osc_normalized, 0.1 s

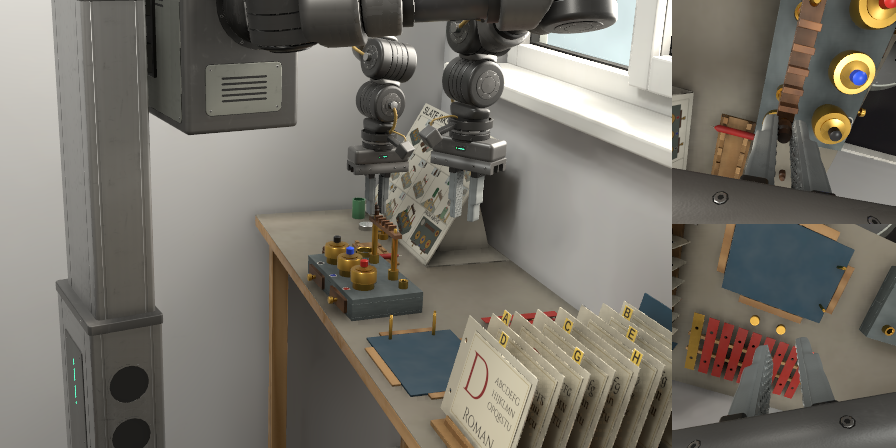R 400 -240 252, 0 0 -100, -37 93 0, 22. L 448 112 157, 0 0 -100, -99 14 0, 12. Base. Camera -502 -1456 701, 46 84 -30, 88 -47 3

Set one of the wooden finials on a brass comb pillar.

[0.000, 0.000, 0.000, 0.000, 0.000, 0.000, 0.60, 0.001, 0.001, -0.019, 0.000, 0.000, 0.000, 0.87, 0.000, 0.000, 0.000]
